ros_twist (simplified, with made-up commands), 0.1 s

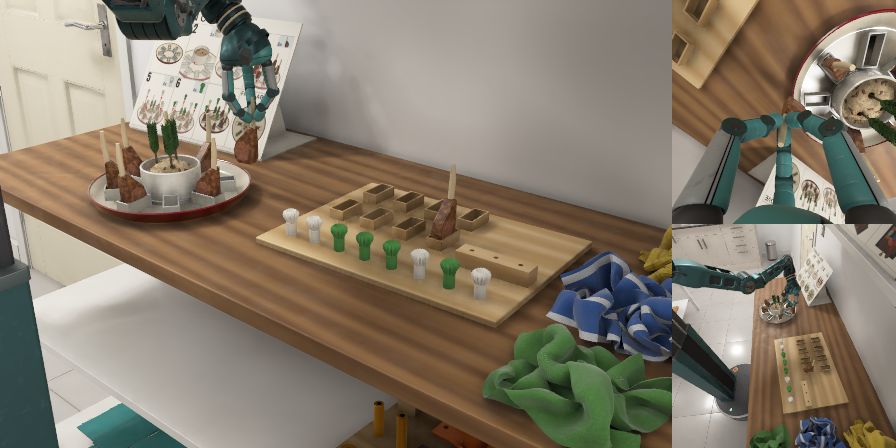R 555 224 1016, 3 -7 -100, -32 95 -7, 3, tips 0 -10 151, 9 5 151, -9 5 151. Base. Camera -402 -833 1415, 68 61 -40, 66 -75 -1

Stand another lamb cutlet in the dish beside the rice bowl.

twist: {linear: {x: -0.046, y: 0.098, z: 0.016}, angular: {x: 0.02, y: 0.05, z: 1.46}}
gripper: {position: 0.012}
thumb: {thumb_x: 0.000, thumb_y: 0.000, thumb_z: 0.000}
index: {index_x: 0.000, index_y: 0.000, index_z: 0.000}
middle: {middle_x: 0.000, middle_y: 0.000, middle_z: 0.000}
cmd_vel: {linear: {x: 0.000, y: 0.000}, angular: {z: 0.00}}
